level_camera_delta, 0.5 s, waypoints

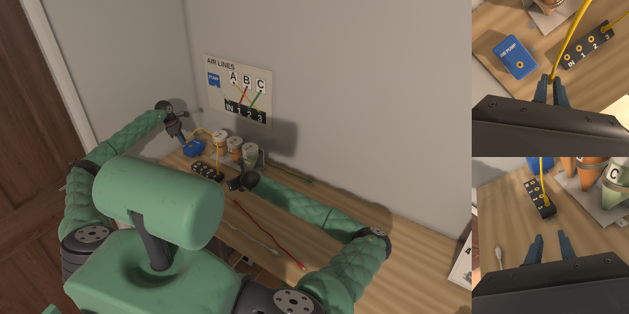R -81 1011 1116, -42 60 68, 85 0 53, 30. L -331 949 1372, 31 95 1, 2 0 -100, 13. Base. Camera 1094, -4 61 79, 100 6 0

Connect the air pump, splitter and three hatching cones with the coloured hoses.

R551471454468494479500 L587446519509460452487
